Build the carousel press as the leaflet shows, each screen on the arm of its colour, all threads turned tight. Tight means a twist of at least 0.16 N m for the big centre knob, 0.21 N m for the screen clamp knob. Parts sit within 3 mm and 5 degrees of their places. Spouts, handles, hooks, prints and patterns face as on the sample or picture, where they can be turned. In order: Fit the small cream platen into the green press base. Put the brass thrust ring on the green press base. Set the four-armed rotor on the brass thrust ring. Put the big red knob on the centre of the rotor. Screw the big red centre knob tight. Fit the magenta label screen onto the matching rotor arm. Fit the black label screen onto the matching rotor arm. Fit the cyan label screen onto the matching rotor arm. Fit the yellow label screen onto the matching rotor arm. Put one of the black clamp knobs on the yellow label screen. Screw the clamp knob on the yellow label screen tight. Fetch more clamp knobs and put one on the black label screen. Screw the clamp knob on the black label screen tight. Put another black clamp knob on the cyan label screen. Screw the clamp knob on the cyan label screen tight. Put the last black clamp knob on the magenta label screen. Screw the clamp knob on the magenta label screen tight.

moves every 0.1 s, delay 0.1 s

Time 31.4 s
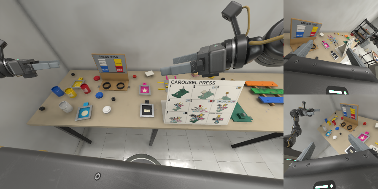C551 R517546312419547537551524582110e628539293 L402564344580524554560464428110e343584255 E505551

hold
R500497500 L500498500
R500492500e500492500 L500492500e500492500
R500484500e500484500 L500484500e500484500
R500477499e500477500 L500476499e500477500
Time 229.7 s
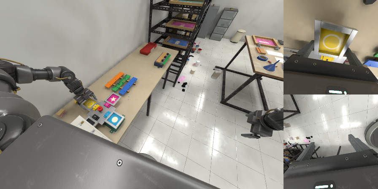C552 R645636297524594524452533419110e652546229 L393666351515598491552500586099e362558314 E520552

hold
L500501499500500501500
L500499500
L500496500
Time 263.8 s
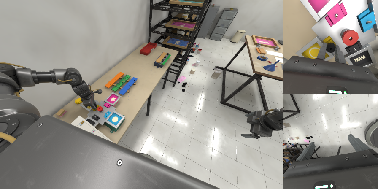C552 R645636297524594524452533419110e652546229 L406662343500600500500500400027e362561314 E520552

L500500500501535500500
L500500500500520500500
L500500500500508500500
hold
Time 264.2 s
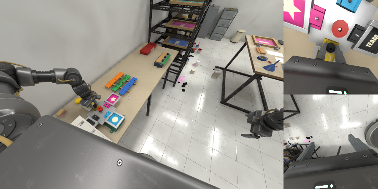C552 R645636297524594524452533419110e652546229 L406662343500600500459500409027e363561314 E520552

hold
L500500500501488500511
L500500500501475500500
L500501500500460500500
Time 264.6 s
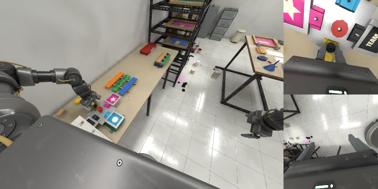C552 R645636297524594524452533419110e652546229 L406662343500600500469500405034e362561314 E520552

L500500500500450500500
L500500500500445500500
L500500500501444500500
L499500499500444500500
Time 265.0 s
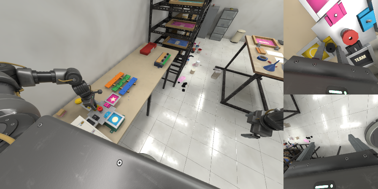C552 R645636297524594524452533419110e652546229 L406662343500600500537500407038e362562314 E520552

L500499500500445500500e500497501
L500500500500444500500
L501500500500444500500
L500500500500444500500
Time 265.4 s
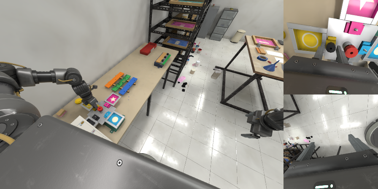C552 R645636297524594524452533419110e652546230 L406662343500600500588500452038e362562314 E520552

L499500500500444500500
L500499500500444500500
L500500499500445500500
L500500500500444500500
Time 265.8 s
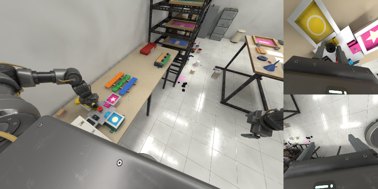C552 R645636297524594524452533419110e652546230 L406662343500600500593500537038e362563314 E520552

L500500500500444500500e500500500
L500499500500444500500
L500499500500444500500
L500500499500444500500
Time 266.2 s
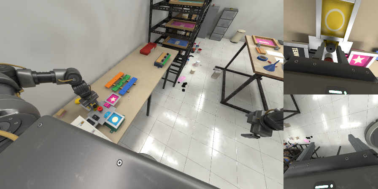C552 R645636297524594524452533419110e652546229 L406662343500600500539500592038e362563313 E520552

L500500500500444500500
L500500500500445500500e500497501
L500500500500444500500
L500499500500444500500
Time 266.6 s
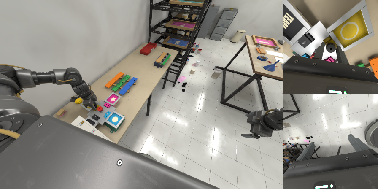C552 R645636297524594524452533419110e652546229 L406662343500600500463500593038e362563313 E520552

L500500500499445500500
L500500500500453500500
L500500500500465500462
L500500500500480500500
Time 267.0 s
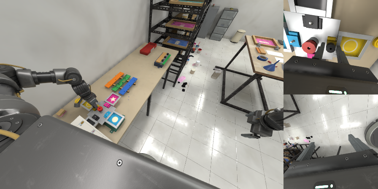C552 R645636297524594524452533419110e652546229 L406661343500600500411500546038e362563313 E520552

hold
hold
hold
hold
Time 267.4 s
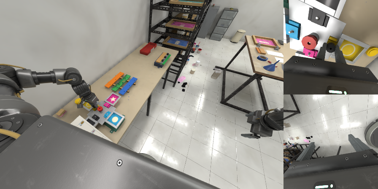C552 R645636297524594524452533419110e652546229 L406661343500600500407500536027e362564313 E520552

L500500499500502500500
L500500499500512500500
L500500499500525500500
L500500500500539500500
L500500500500549500500
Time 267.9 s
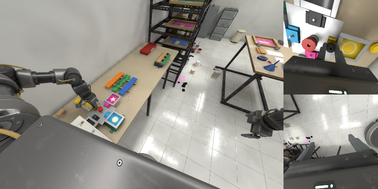C552 R645636297524594524452533419110e652546229 L406661343500600500417500556027e362564313 E520552

L500500500500554500500e500497501
L500500500500556500500
L500500500500555500500
L500500499500555500500
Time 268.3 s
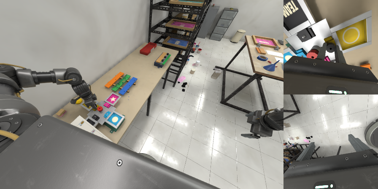C552 R645636297524594524452533419110e652546229 L406661343500600500469500595027e362563313 E520552

L500500499500555500500
L500500499500555500500
L500500500500555500500e501496502
L500500500500555500500
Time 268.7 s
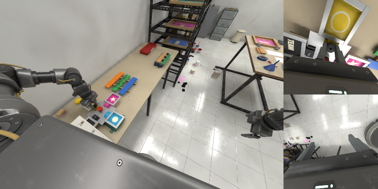C552 R645636297524594524452533419110e652546229 L406661343500600500553500585027e362563313 E520552

L500500500500555500500
L500500500500556500500
L500500500500555500500
L500500500500555500500
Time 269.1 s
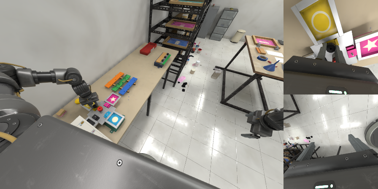C552 R645636297524594524452533419110e652546229 L406662343500600500595500533027e362562314 E520552

L500500500500555500500
L500500500500556500500
L500500500500555500500e500496501
L500500500500554500500
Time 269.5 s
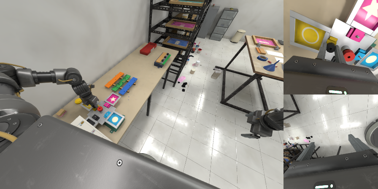C552 R645636297524594524452533419110e652546229 L406662343500600500586500449027e362562314 E520552

L500500500500550500500
L500500500500544500500
L500500500500536500500
L500500499500531500500
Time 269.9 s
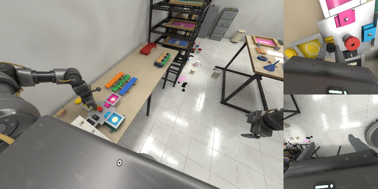C552 R645636297524594524452533419110e652546229 L406662343500600500541500409027e362562314 E520552

L499500499500527500500
L499500498500524500500
L499500497500521500500
L498500497500518500500
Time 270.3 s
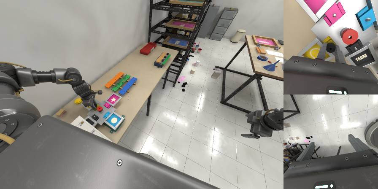C552 R644636296524594524452533419110e652546229 L406662344500600500505500400027e362562314 E520552

L498500496500512500500
L498500496
hold
hold
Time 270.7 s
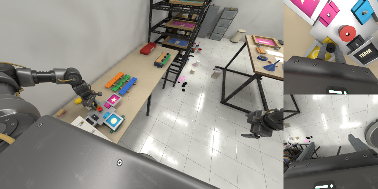C552 R644636296524594524452533418110e652546229 L406662344501600501489501401027e362562313 E520552

R495497501500496499500 L498500496500500501500
R490494504499491498500 L498500495500498500500
R482489509498484496500 L498501496500496500500
R476485513497478495500 L498501496500495500500
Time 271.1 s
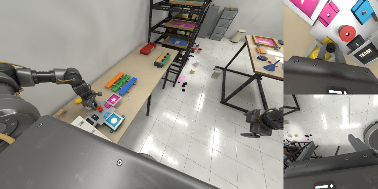C552 R642635298523594525460533415110e651546230 L406662344500600501491501400027e362562314 E520552

R470482517496472493500 L498501497500496500500
R467481520496469492500 L499501498500497500511
R465480522496467492500e488482529
R466480523496467492500 L499500499
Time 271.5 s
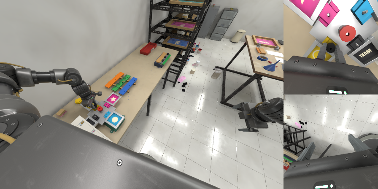C552 R630628305522593529499530405110e649542239 L406662343500600501496501400027e362562314 E520552

R467480524497467491500 L499497499
R468481525497468491500 L500491499
R468481525497468491500 L501482500
R468481526498468490500 L502475501501499500500
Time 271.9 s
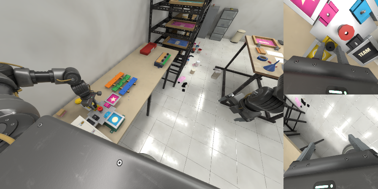C552 R617620315519592534546522414110e644535250 L406660343500600501496501400038e362561313 E520552

R466480526498467490500e481484526 L511472504504497500500
R466481524498468490500e481482523 L520474507508495500500
R466480523499468490500 L535480513513491500500e513494518
R466480522499468490500 L547487516516488500500
